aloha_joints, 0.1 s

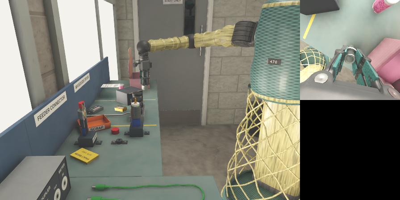R joints 110 111 69 114 82 91 25, 409 -728 74, 0 0 -100, -35 -94 0, 25. Torso joints 689. Base. Camera 1304 413 449, -60 -73 -33, -77 64 -3
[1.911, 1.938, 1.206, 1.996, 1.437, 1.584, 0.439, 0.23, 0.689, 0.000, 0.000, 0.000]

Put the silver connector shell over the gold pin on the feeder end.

[1.934, 1.907, 1.260, 2.017, 1.473, 1.657, 0.431, 0.00, 0.689, 0.000, 0.000, 0.000]
